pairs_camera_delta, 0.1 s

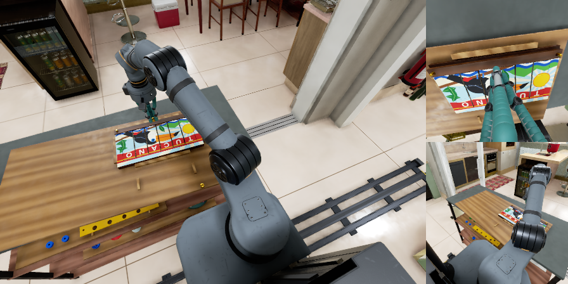R -274 -110 906, 0 56 83, 59 -67 45, 14. Base. Camera 767, 0 -57 -82

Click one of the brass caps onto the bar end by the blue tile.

position x=+0 y=+0 z=+0 grip=-7 | base forward=+0 left=-16 turn_left=+0.0
